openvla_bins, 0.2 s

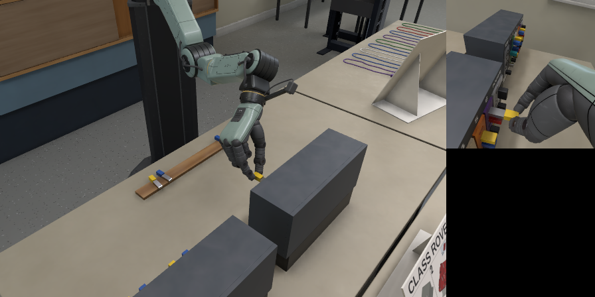R 74 56 896, 27 92 28, -76 39 -52, 1, tips 20 41 148, 22 68 150, 8 54 76, -14 52 67. Base. Camera 754, 0 -80 -60

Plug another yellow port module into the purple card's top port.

133 131 125 128 128 128 1 128 128 128 128 128 128 128 128 128 128 128 128 128 128 128
